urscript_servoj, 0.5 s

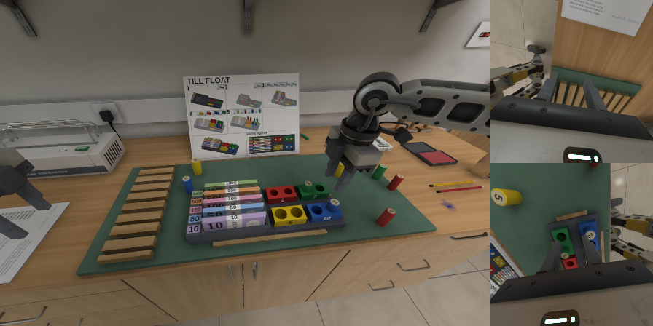R joints 103 64 -101 114 -85 88 -39, 400 -274 120, 1 0 -100, -100 1 -1, 39. L joints 128 79 -122 117 98 -92 -55, 358 360 146, 0 0 -100, 100 -1 0, 48. Torso joints 432. Base. Camera 124 -11 434, 76 -10 -65, -13 -99 0
servoj([1.7974, 1.1129, -1.7623, 1.9915, -1.4858, 1.5352, -0.6880]) # right
rq_move(164) # right
servoj([2.2375, 1.3869, -2.1313, 2.0386, 1.7176, -1.6039, -0.9578]) # left
rq_move(143) # left
set_torso([0.432])
set_base([0.000, 0.000, 0.0000])

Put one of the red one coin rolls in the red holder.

servoj([1.8165, 1.5267, -1.7599, 2.1079, -1.5354, 1.6113, -0.9751]) # right
servoj([2.2387, 1.3859, -2.1305, 2.0377, 1.7185, -1.6056, -0.9577]) # left
